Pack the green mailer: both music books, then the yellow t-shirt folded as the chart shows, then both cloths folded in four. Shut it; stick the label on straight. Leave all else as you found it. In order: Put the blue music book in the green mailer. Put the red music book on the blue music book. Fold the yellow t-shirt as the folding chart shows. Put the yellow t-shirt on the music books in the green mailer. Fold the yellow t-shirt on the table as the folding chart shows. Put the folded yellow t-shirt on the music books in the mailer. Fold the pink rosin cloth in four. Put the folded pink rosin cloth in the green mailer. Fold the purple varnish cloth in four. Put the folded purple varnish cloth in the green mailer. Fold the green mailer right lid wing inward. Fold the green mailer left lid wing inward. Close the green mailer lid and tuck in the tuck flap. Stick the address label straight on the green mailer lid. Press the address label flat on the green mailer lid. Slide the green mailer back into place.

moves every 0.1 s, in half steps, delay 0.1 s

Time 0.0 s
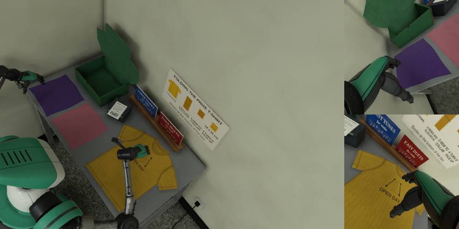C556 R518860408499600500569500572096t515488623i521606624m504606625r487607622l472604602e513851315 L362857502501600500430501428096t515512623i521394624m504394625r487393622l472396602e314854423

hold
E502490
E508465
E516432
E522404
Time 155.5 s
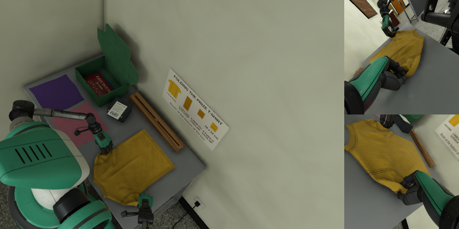C556 R531885349500600505502495600002t516541623i521558624m504559624r487556622l473558609e526802246 L472885423510599490432514572000t516458622i521443624m504443624r488446622l473444610e375816434

Rt500508497i500496499m500497499 Lt501494498i499504499m500501500
Rt501514495i500493498m500496499 Lt501487495i499508497m500503499
Rt503522489i499488495m500494497 L500502500t503479490i499512495m500506498
Rt503524487i499486494m500493497 Lt504476488i499514494m500506497
Rt503524487i499485494r500499500l500499500 Li499515494m500505498r499501500l500501500
Lt504477488i499516494m500504499
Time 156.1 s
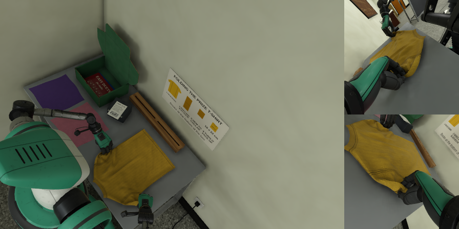C556 R531885349500600505502495600000t516544622i520558624m504556623r487555622l473557609e526802246 L472885423510599490433514572000t515454621i520443624m504448622r488446622l473444610e375816434

Rt504524487 Lr500502500l500502500
Lt504477487i500518493
Ri500484494m501494498 Lt505476487m501503499r500502500l500502500
hold
Rl500499500 Li501519493
R500504500t503525487m500494497r500499500 L499504502m500502499
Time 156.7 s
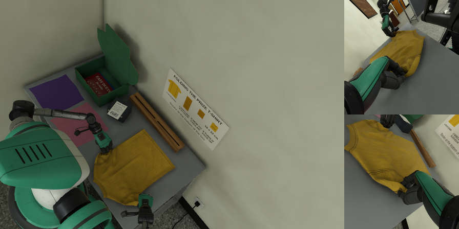C556 R531885349500600505502495600000t516544622i521558624m505556624r487554622l473556609e526802246 L472885423510599490432515572000t515453621i521443625m505451622r487449622l473447610e375816434

Lt504476487r500501500l500501500
Li495518492m500503499
Ri499484494
Lt503483490
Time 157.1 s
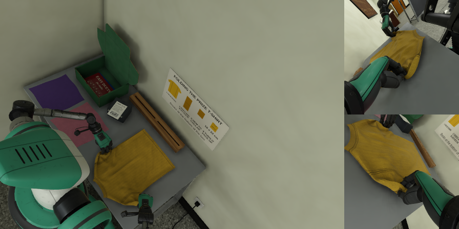C556 R531885349500600505502495600000t516544622i521558625m504556624r487554622l473556609e526802246 L472885423510599490432515572000t514446618i522446625m504449623r487450622l473448610e375816434

L502504501t505484491i498517492
Rm500493497
Rl500499500
Rr500499500 Li496509496r500501500
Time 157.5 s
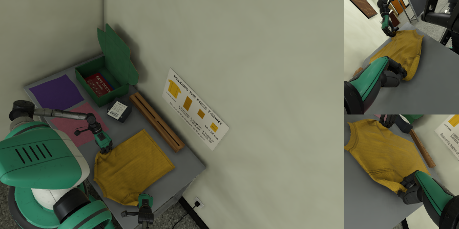C556 R531885349500600505502495600000t516544622i522558625m504555624r487553622l473555609e526802246 L473885423510599490432514572000t516440616i524454622m504450623r487450622l473448610e375816434

Rt503526486i498484493 Lt502490494i495506497l500501500
hold
Li497509496
hold
